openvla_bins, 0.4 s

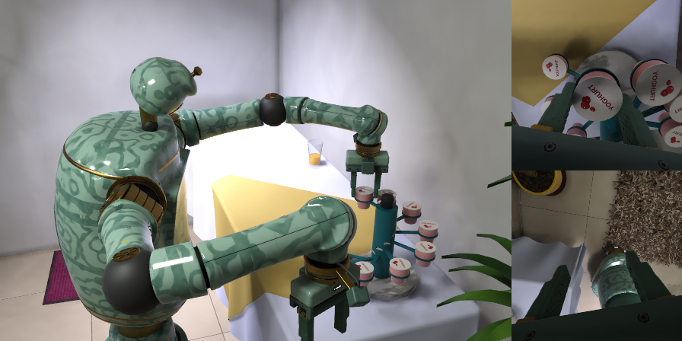R 112 268 876, 3 91 41, -78 27 -56, 66. L 303 62 1492, 2 91 42, 99 3 -11, 50. Base. Camera 928, -2 -90 -43

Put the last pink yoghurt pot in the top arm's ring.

128 128 128 128 128 128 153 128 128 128 128 129 128 153 128 128 128
